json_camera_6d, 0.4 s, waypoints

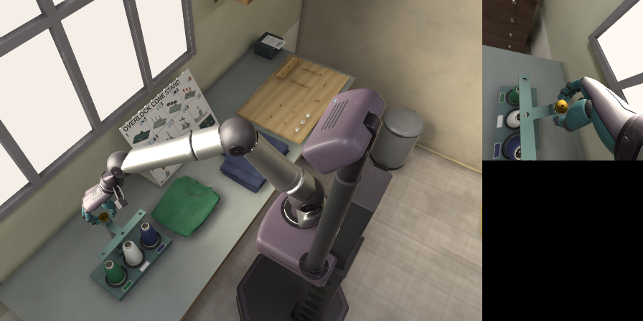R -432 179 1243, 3 59 80, -94 29 -19, 33, tips 15 23 124, 24 71 125, 6 71 125, -9 39 62, -21 39 57. Base. Camera 1363, 1 -61 -79
{"arm": {"position": [-0.432, 0.179, 1.243], "rotation": [0.347, 0.749, -0.565, -0.938, 0.294, -0.185], "gripper": 0.033, "thumb": [0.015, 0.023, 0.124], "index": [0.024, 0.071, 0.125], "middle": [0.006, 0.071, 0.125], "ring": [-0.009, 0.039, 0.062], "little": [-0.021, 0.039, 0.057]}, "base": [0.000, 0.000, 0.000]}

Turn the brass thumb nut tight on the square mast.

{"arm": {"position": [-0.434, 0.177, 1.241], "rotation": [0.968, 0.200, -0.152, -0.251, 0.781, -0.572], "gripper": 0.034, "thumb": [0.015, 0.023, 0.124], "index": [0.024, 0.071, 0.125], "middle": [0.006, 0.071, 0.126], "ring": [-0.009, 0.040, 0.065], "little": [-0.021, 0.039, 0.060]}, "base": [0.000, 0.000, 0.000]}
